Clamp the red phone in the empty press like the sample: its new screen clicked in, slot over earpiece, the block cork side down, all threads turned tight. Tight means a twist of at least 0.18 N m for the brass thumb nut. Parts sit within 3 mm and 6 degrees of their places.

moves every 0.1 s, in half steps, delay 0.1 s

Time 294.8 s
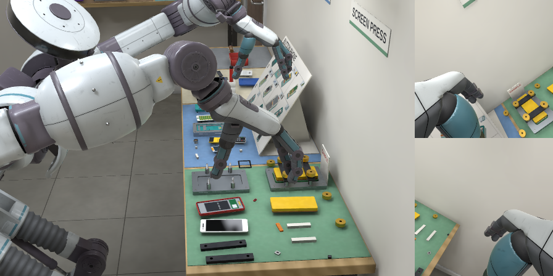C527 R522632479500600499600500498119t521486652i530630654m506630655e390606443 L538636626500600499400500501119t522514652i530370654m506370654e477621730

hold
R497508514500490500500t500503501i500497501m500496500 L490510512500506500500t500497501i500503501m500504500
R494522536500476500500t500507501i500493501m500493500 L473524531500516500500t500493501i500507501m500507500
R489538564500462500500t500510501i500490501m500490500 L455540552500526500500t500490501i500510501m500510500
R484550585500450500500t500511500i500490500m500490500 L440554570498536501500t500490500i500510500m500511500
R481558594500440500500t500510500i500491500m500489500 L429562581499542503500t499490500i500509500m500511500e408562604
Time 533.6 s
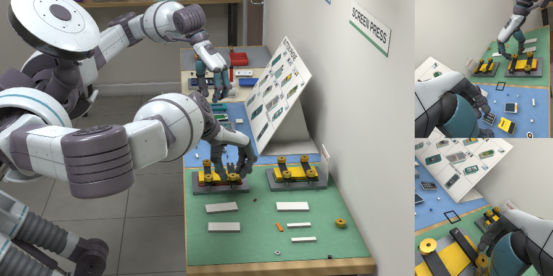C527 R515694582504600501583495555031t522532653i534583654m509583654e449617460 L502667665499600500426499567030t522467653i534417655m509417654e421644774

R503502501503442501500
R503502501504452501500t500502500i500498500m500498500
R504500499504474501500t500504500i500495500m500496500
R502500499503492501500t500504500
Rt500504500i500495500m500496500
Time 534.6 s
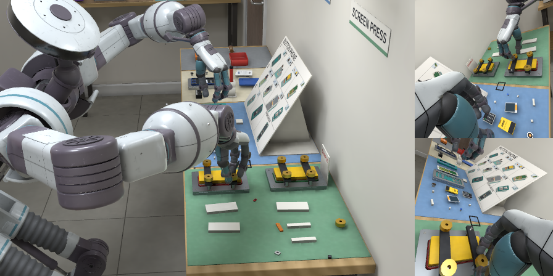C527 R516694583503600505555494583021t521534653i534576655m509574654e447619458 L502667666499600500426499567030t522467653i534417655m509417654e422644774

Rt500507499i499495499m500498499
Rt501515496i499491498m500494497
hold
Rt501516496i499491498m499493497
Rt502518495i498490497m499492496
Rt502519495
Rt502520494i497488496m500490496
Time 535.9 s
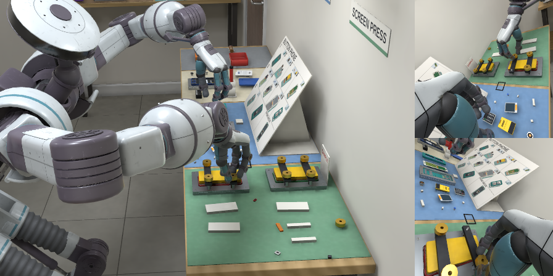C527 R515694583503600504570495571016t521537653i534573654m509573654e447616459 L502667666499600500426499567030t522467653i534417655m509417654e422644774

R500500500499538498500t503521494m499490496
R500502500500538500500t503520494m499491496
R502500499500536500500t504521494m499490496
R502500499500536500500t504520494m499491496
R500500500500536500500
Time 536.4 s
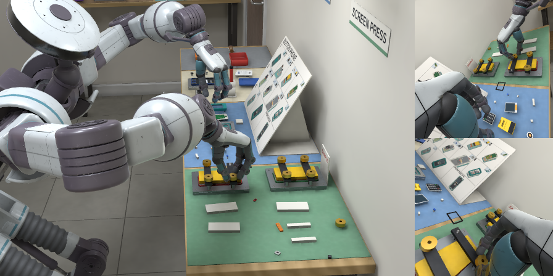C527 R515694583505600503590495543016t521537653i534573654m508572654e450612463 L502667666499600500426499567030t522467653i534417655m509417654e422644774

R500500500497536499500t503521493
R500500500497536499500t503520494
R500500500500538500500
R500500500500538500500t503521494
R500500500498536501500
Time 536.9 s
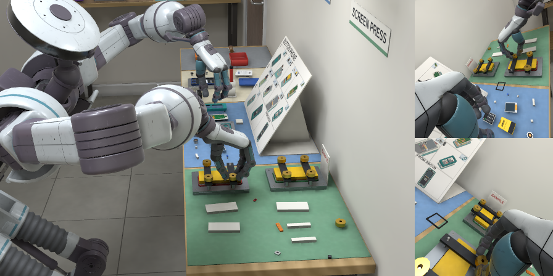C527 R515694583505600502599495510016t521537653i534573654m508572654e457608470 L502667666499600500426499567030t522467653i534417655m509417654e422644774

R500500500498536501500
R500500500498536501500
R500500500500536500500
R500500500500536500500
R500500500498536501500t505521494
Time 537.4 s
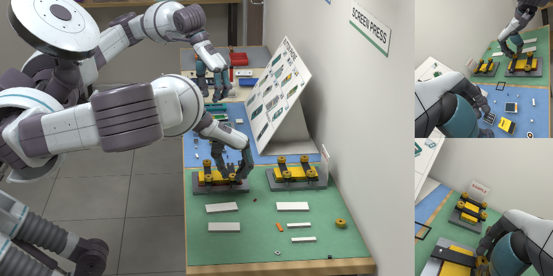C527 R515694583505600500597495476015t519537653i533573654m508573654e464602481 L502667666499600500426499567030t522467653i534417655m509417654e422644773

R500500500498538501500t506524492i498487495m500489495
R500500500498538501500t506527491i498486495m500488495
R500500500498536501500t507529490i497485494m500487494
R501502502500536500500m499487494
R501504502500532500500
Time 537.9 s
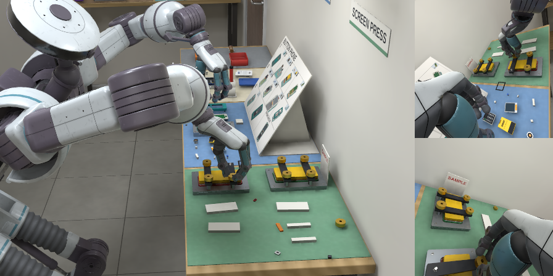C527 R515693583505600498583495444003t520547650i533568653m509573655e471598493 L502667666499600500426499567030t522467653i534417655m509417654e422644773

R500510500498518501500t504516494i498492497m499488494
Rt504517494
hold
Rt505518493i498491496m499487493
R502500499500500500500
hold
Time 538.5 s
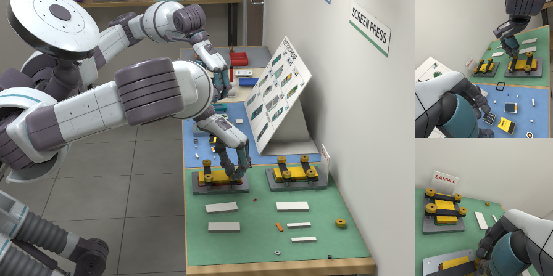C527 R515693583505600497578495437003t519547650i533568653m508572654e472597495 L502667666499600500426499567030t522467653i534417655m509417654e421644774

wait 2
Rt505517494i499491497
Rt504510497i500497499m500493496
Rt503496501i500507501m501504499
Rt502487503i501515502m501511501
Rt502485503i501514502m501513501
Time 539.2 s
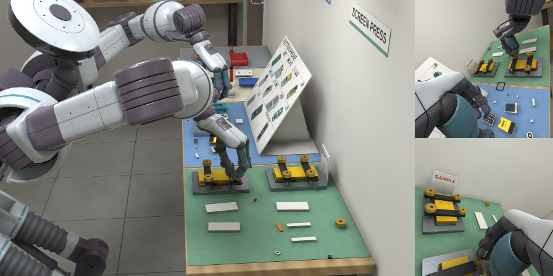C527 R516692582505600498578495437010t521545651i533574654m509575653e472597495 L502667666499600500426499567030t522467653i534417655m509417654e422644773

Rt501484503i501510501m500508501
R498506501t501485502i500504500
Rt500496500i500501500
R500498500500498500500t500502500
R500492500498484501500e494514479
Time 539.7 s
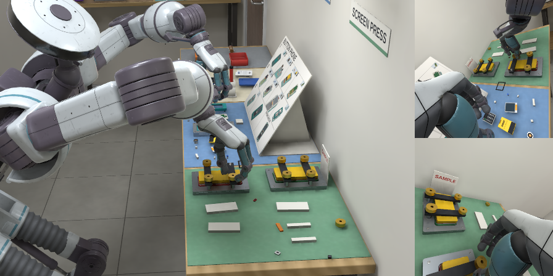C527 R516693583505600497578495438033t522530653i534583655m509583654e472597495 L502667666499600500426499567030t522467653i534417655m509417654e422644774

R500488500499468503500e489540451
R499492498499442503500e471554421
R501498496501418502500e444550399
R499500496502406499500
R499500498502406499500e424552396
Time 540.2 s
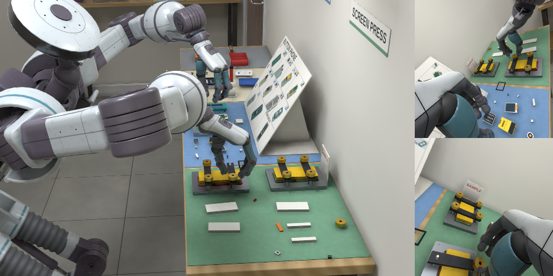C527 R515691583504600498600496492031t522532654i534583655m509583654e462608475 L502667665499600500426500567030t522467653i534417655m509417654e421644774

R499500498502408499500
R502502499504412501500e430508440
R502512499504440501500e453476475
R502524499504474499500e483486495
R500524500e497500499
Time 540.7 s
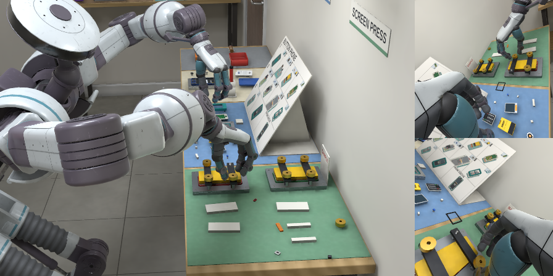C527 R515694583505600501585495552031t522532654i534583655m509583654e449610463 L502667666499600500426499567030t522467653i534417655m509417654e421644774

hold
hold
hold
R501498502
R501498502t500503500i500498500m500498500
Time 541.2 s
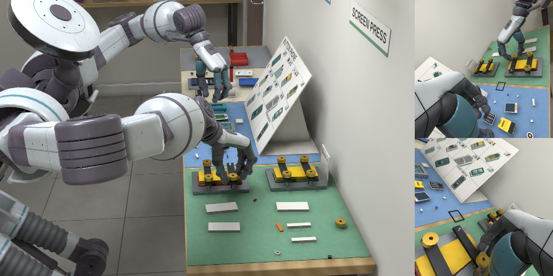C527 R515695582505600502585495552031t522532654i534583655m509583654e449610463 L502667666499600500426499567030t522467653i534417655m509417654e422644773

Rt500506500i500495500m500495500
R500498500t499506500i500495500
Rt499501500i500495500m500495500
Ri500495500m500495500
Rt500500499i500495500m500495500
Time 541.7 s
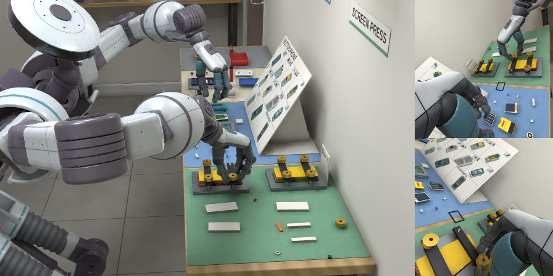C527 R515694583505600502585495552021t521535654i534576655m509577654e449610463 L502667666499600500426499567030t522467653i534417655m509417654e422644773

Ri500494500m500495500
Rt501508498i499498499m500498499
Rt502520495i498493497m500494497
Rt503530490i498489495m499489494
Rt504532489i498486495m499487494
hold
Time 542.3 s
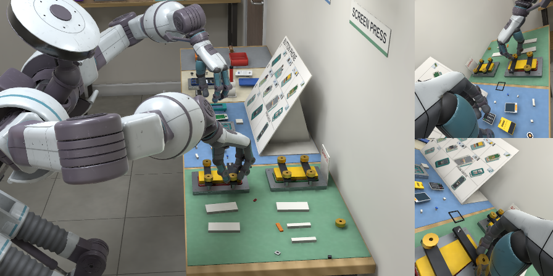C527 R515695582505600502585495552015t521538653i534574654m509573654e449610463 L502667665499600500426499567030t522467653i534417655m509417654e422644773

Ri497486495
hold
R501500502500498500500
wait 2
R501500502500504500500
R501500502500516500500
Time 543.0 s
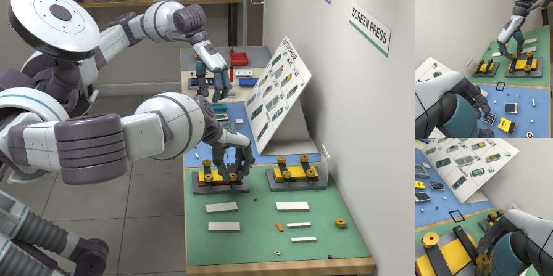C527 R515695582505600502585495552015t521539653i534574654m509573654e449610463 L502667665499600500426499567030t522467653i534417655m509417654e422644774

R501500502500528500500
R501500502500534500500
R501500502500536500500
R501498502500538500500
R503498501499538498500
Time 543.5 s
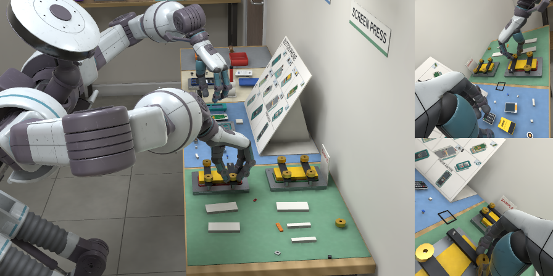C527 R515695583505600502596495527014t518539653i534573654m509573654e454607468 L502667666499600500426499567030t522467653i534417655m509417654e422644774

R503500501497538499500
R501498502498538501500t509530490i497486495m499487494
R502498499500538500500
R502498499500536500500
R500498500497528499500
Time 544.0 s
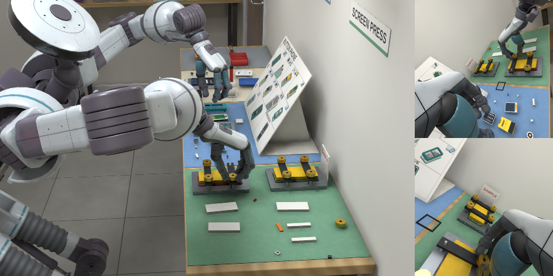C527 R515695583505600500600495494014t518539653i535572654m509575654e461602478 L502667666499600500426499567030t522467653i534417655m509417654e422644774

R500500500497518499500
R501500497500514500500
R501498497500514500500t510529490m499484493
R499500498500514500500
R499500498500514500500
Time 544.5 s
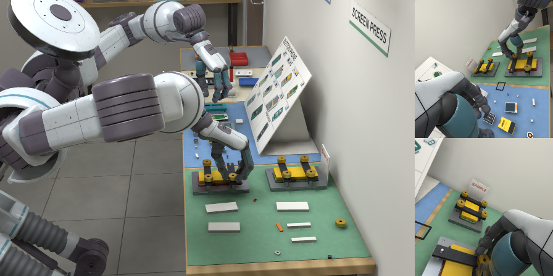C527 R515695583505600499597495478014t518539653i535571654m508575655e464599483 L502667666499600500426499567030t522467653i534417655m509417654e422644774

R499498498498514501500
R499498498498512501500
R499500498500512500500
R499500498500514500500t511529490m499484492
R499500498500496500500
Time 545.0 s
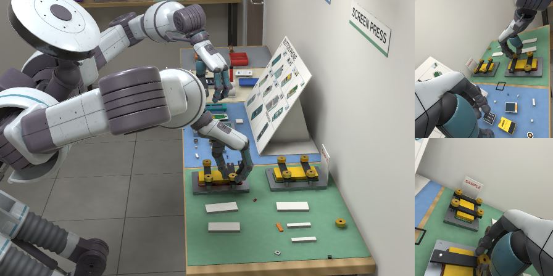C527 R515695583505600499595495468014t519539653i535571654m508576655e467598487 L502667666499600500426499567030t522467653i534417655m509417654e422644774

hold
hold
hold
hold
R500500500500510500500e510508503
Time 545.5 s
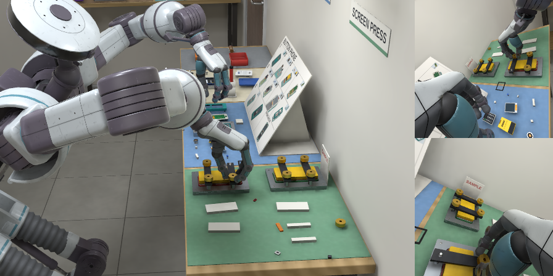C527 R515695583505600499596495472014t521539653i535572654m507575654e466598485 L502667666499600500426499567030t522467653i534417655m509417654e422644774

R500498500500516500500t509529489i496486494e517512511
hold
hold
hold
hold
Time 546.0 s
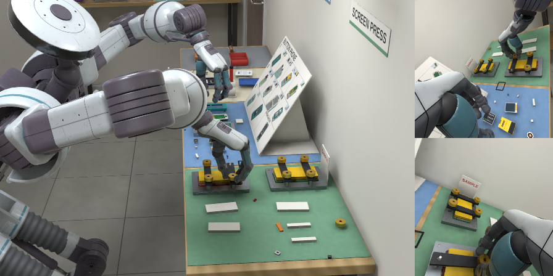C527 R515695583504600498594495466015t520539653i534572654m507576655e468600487 L502667666499600500426499567030t522467653i534417655m509417654e422644774

R499500498t508522493i497490496m500487494
Rt503508498i499496499m500496498
Rt500499500i501500500m500501500
Ri500501500
Rt501500500
R500500500500502500500t501500500i499501500m500501500
Rt501498500i500502500m500503500
Rt501494500i500508500m500507500
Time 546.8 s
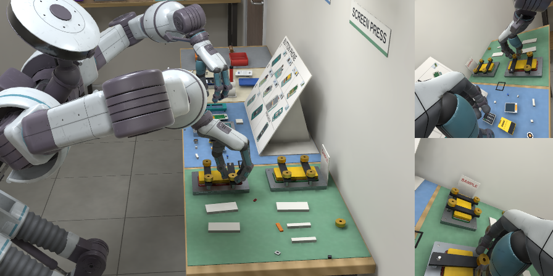C527 R515695583504600498593495464020t519537653i534575655m507578655e468600487 L502667666499600500426499567030t522467653i534417655m509417654e421644774

Rt502494500i499510500m501506500
Rt501497500i499506500m501503500
Rt501500500
hold
Rt500501500
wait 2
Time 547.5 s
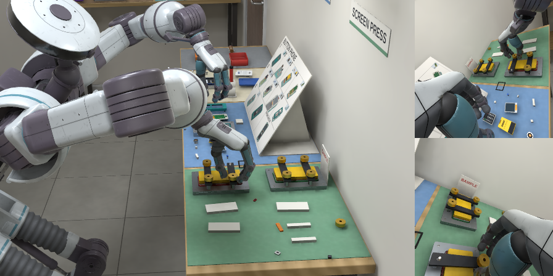C527 R515695583504600498593495464031t521532653i534584655m508584655e468600487 L502667666499600500426499567030t522467653i534417655m509417654e421644774

R500474500e498520484
R505450496500496500500t500499500i500501500m501501500e487520471
R527440480500480500500e462512448
R552444462499460503500e443516429
R575462448499446503500e435534415
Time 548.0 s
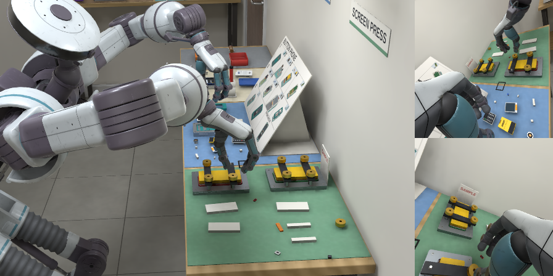C527 R521683579504600498598496479033t521531653i534584655m509585655e461603477 L502667666499600500426500567030t522467653i534417655m509417654e421644774

R586480439499436503500
R588492438501436502500e445536437
R584492444500440500500e460532453
R577492449500442500500
R572496453502446499500
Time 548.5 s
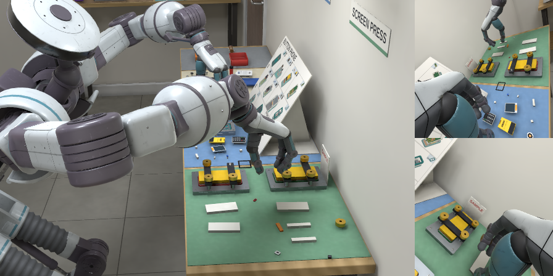C527 R543679565503600497594499535033t521531653i534584655m509585655e450613462 L502667666499600500426499567030t522467653i534417655m509417654e422644774

R570500453502450499500
R570504453500450500500
R570506453499448498500e524544502
R570508453499448498500e535552509
R570510451497448499500
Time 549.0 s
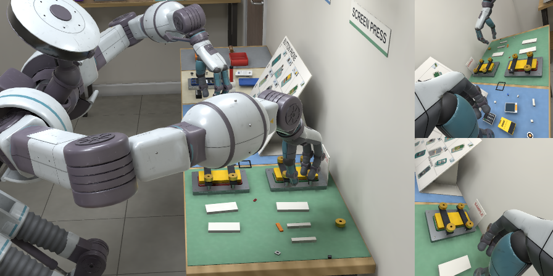C527 R562680552504600498566499575033t521531653i534584655m509585655e455623462 L502667666499600500426499567030t522467653i534417655m509417654e422644774

R572508451497446499500
R572512453497446499500
R567530457499450498500
R557550464499458498500
R535562479497474499500
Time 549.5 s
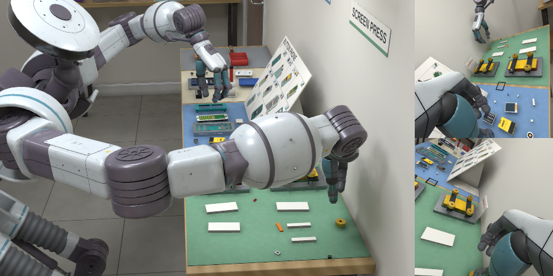C527 R580687540505600500526499597033t521531653i534584655m509585655e470635473 L502667666499600500426499567030t522467653i534417655m509417654e422644774

R512562493
R499552498
R497536499
R500520500
hold
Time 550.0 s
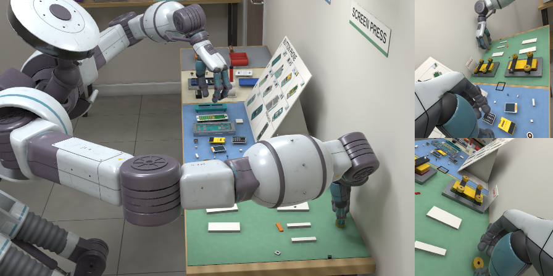C527 R582699539505600499522500598033t521531653i534584655m509585655e472640475 L502667666499600500426499567030t522467653i534417655m509417654e421644774

hold
hold
hold
R500504500500498500500
R501510502
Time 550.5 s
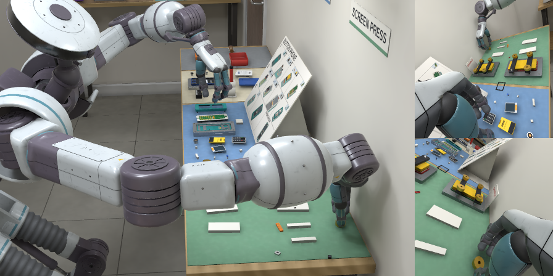C527 R582699539505600499521500598033t521531653i534584655m509585655e472640475 L502667666499600500426499567030t522467653i534417655m509417654e421644774

R501512502
R503510501
R500510500
R500510500
R500512500
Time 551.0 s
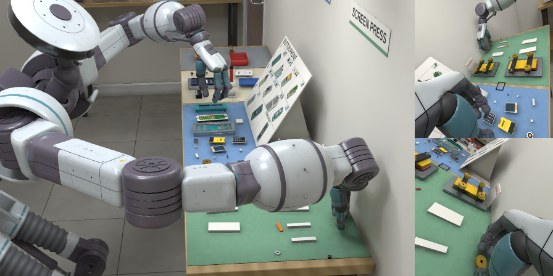C527 R582702540505600499521500598033t521531653i534584655m509585655e473641475 L502667666499600500426499567030t522467653i534417655m509417654e421644774

R500512500
R500512500
R500510500
R500512500
R500500500
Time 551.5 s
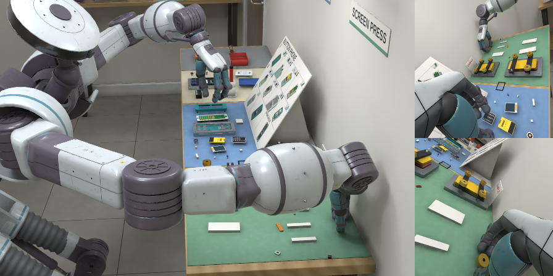C527 R582704540505600499521500598033t521531653i534584654m509585655e473642475 L502667666499600500426499567030t522467653i534417655m509417654e421644774

Ri500501500
hold
hold
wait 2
Rt500504500i500497500m500496500
Rt500505500i500496500m500494500
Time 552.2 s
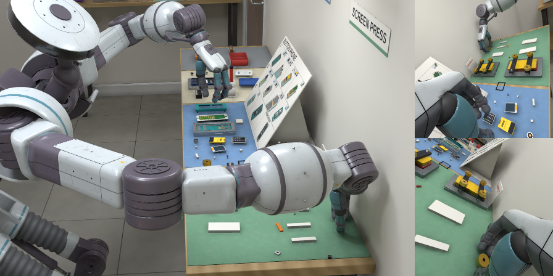C527 R582704540505600499521500598033t521531653i534585654m509585655e473642475 L502667666499600500426499567030t522467653i534417655m509417654e421644774

Rt500505500i500495500m500494500
Rt500504500i500495500m500494500
Rt500504500i500495500m500494500
Rt500499500i500495500m500499499
Rt500499500i500495500
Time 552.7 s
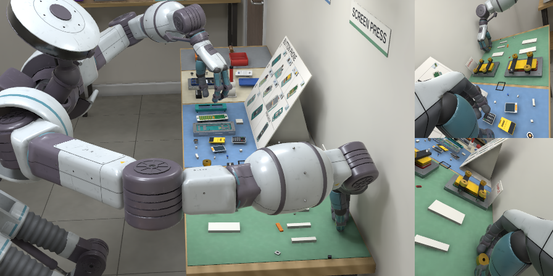C527 R582704540505600499521500598020t521537654i534577655m510576655e473642475 L502667666499600500426499567030t522467653i534417655m509417654e421644774

Ri500495500
Rt500504499i500499499m499498499
Rt501509498i499499499m499496499
Rt501510498i499499499m500496499
Rt501507498
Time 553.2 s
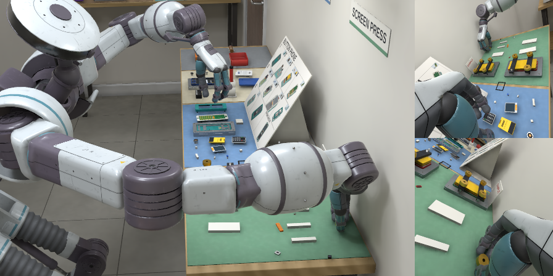C527 R582704540505600499521500598018t521537653i534575654m509576654e473642475 L502667666499600500426499567030t522467653i534417655m509417654e421644774

Rt501507498i500497499
hold
Ri499496499m499496499
Ri499496499
hold
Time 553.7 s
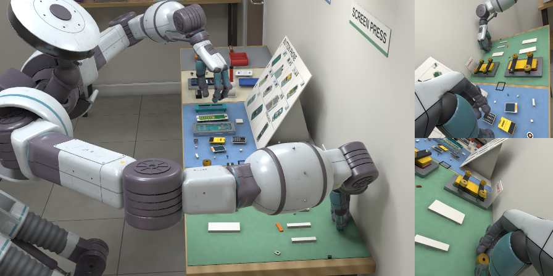C527 R582704540505600499521500598018t522538653i534575654m509576654e473642475 L502667666499600500426499567030t522467653i534417655m509417654e421644774

R500486500t500508499
R500462500
R500434500t500508498m500496498
R497410503
R480408520500502500500t500509497
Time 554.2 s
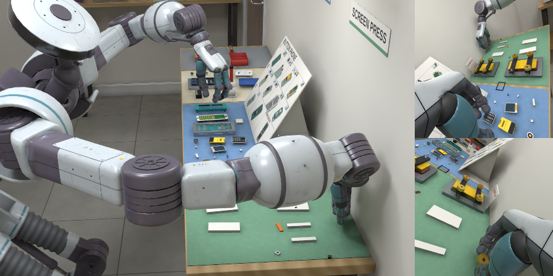C527 R582694540505600499521500598017t522538653i534575654m509575654e472636475 L502667666499600500426499567030t522467653i534417655m509417654e421644774

R452426549501508502500
R426452571499512503500i499495499m500495499
R413474582501514502500t500509498
R408486586501514502500m500495498
R408492586501516504500e468476477
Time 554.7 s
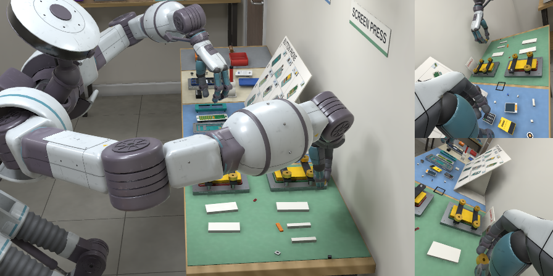C527 R565679556504600498530501595017t522538653i533575655m509575655e463625469 L502667666499600500426499567030t522467653i534417655m509417654e421644774

R409492588503516503500e476476485
R410496588503514503500e480474490
R409502590503514501500e487468500
R409506590503514501500e492462507
R410508588501514504500e498462513
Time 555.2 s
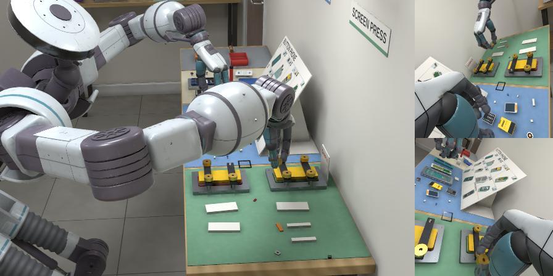C527 R540679580503600498543500590017t522538653i533575655m509575654e459616468 L502667666499600500426499567030t522467653i534417655m509417654e421644774

R414510584501514504500e505464519
R422512577503514501500
R431514567503512501500
R444524552503508501500
R464540534501506502500
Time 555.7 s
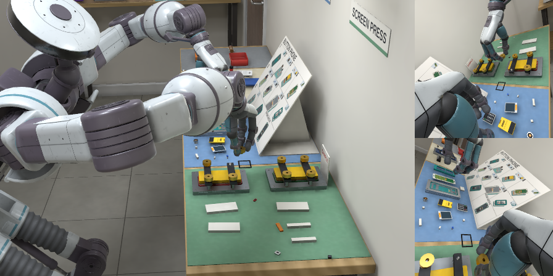C527 R518682601501600499554500584017t522538653i533575655m509575654e461607474 L502667666499600500426499567030t522467653i534417655m509417654e422644773

R483548517501504502500
R494544506
R498530501
R500512500
R500502500
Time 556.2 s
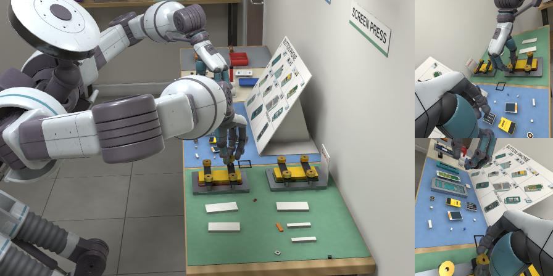C527 R514692604500600500556500583017t522538653i533575655m509575654e464608477 L502668665499600500426499567030t522467653i534417655m509417654e422644773

hold
Rt499510497
R500502500e501506497
R498506501e503510497
R497508499
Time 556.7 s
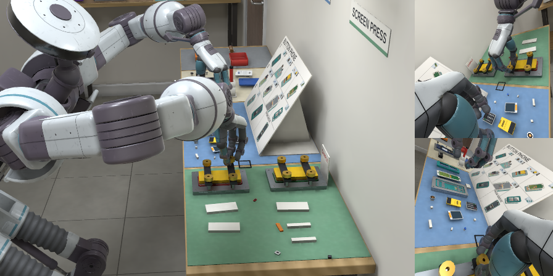C527 R514693604500600500556500583017t521538653i533575655m509575654e464609476 L502667666499600500426499567030t522467653i534417655m509417654e421644774

R500508500
R500506500
R500498500
hold
hold
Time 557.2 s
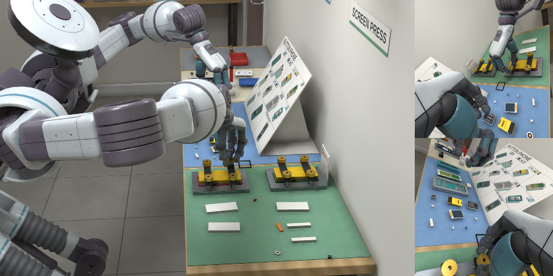C527 R514693604500600500556500583017t520538653i533575655m509575654e464609476 L502667666499600500426499567030t522467653i534417655m509417654e421644774

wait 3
Rt500506499i500498499m500497499
Rt500501500i500499500m500499500
Rt500499500i500501500m500501500
hold
Rt500499500i500501500m500501500
Ri500501500m500501500
Rt500496500i500505500m500505500
Rt500496500i500507500m500507500
Rt501497500m500505500
Rt501500500
